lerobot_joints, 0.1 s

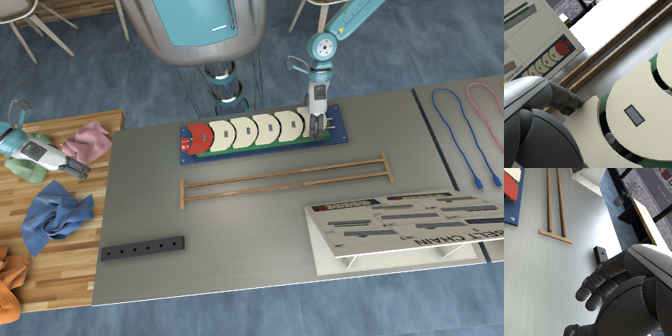R joints 80 73 -103 86 124 -42 -63, 446 -396 153, 0 0 -100, 59 81 0, 27, tips 15 26 124, 23 68 125, 6 68 125. L joints 40 71 -91 123 -1 -48 94, 333 289 46, 1 -7 -100, -100 -1 -1, 96, tips 15 14 122, 22 -110 122, 4 -108 124. Torso joints 444. Base. Camera 751 121 736, -38 -5 -93, 11 99 -10
{"right_j1.pos": 80.5, "right_j2.pos": 73.4, "right_j3.pos": -102.9, "right_j4.pos": 86.1, "right_j5.pos": 124.0, "right_j6.pos": -41.7, "right_j7.pos": -62.6, "right_grip.pos": 28, "right_thumb_x.pos": 15.0, "right_thumb_y.pos": 25.6, "right_thumb_z.pos": 124.4, "right_index_x.pos": 23.4, "right_index_y.pos": 68.3, "right_index_z.pos": 125.0, "right_middle_x.pos": 6.4, "right_middle_y.pos": 67.6, "right_middle_z.pos": 125.0, "left_j1.pos": 40.1, "left_j2.pos": 71.4, "left_j3.pos": -90.9, "left_j4.pos": 122.8, "left_j5.pos": -1.2, "left_j6.pos": -48.3, "left_j7.pos": 93.9, "left_grip.pos": 100, "left_thumb_x.pos": 15.4, "left_thumb_y.pos": 14.2, "left_thumb_z.pos": 121.7, "left_index_x.pos": 21.6, "left_index_y.pos": -110.5, "left_index_z.pos": 122.3, "left_middle_x.pos": 4.1, "left_middle_y.pos": -108.0, "left_middle_z.pos": 124.4, "t1.pos": 444.1, "forward.pos": 0.0, "left.pos": 0.0, "turn_left.pos": 0.0}

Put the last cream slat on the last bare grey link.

{"right_j1.pos": 80.5, "right_j2.pos": 73.4, "right_j3.pos": -102.9, "right_j4.pos": 86.3, "right_j5.pos": 123.8, "right_j6.pos": -41.7, "right_j7.pos": -62.5, "right_grip.pos": 29, "right_thumb_x.pos": 15.2, "right_thumb_y.pos": 25.0, "right_thumb_z.pos": 124.4, "right_index_x.pos": 23.4, "right_index_y.pos": 68.4, "right_index_z.pos": 125.0, "right_middle_x.pos": 6.4, "right_middle_y.pos": 67.5, "right_middle_z.pos": 125.0, "left_j1.pos": 39.4, "left_j2.pos": 70.8, "left_j3.pos": -90.8, "left_j4.pos": 121.5, "left_j5.pos": -1.9, "left_j6.pos": -47.3, "left_j7.pos": 94.6, "left_grip.pos": 98, "left_thumb_x.pos": 13.4, "left_thumb_y.pos": 5.2, "left_thumb_z.pos": 123.7, "left_index_x.pos": 21.1, "left_index_y.pos": -100.0, "left_index_z.pos": 125.9, "left_middle_x.pos": 4.2, "left_middle_y.pos": -103.5, "left_middle_z.pos": 125.1, "t1.pos": 444.1, "forward.pos": -0.1, "left.pos": 0.2, "turn_left.pos": 0.0}
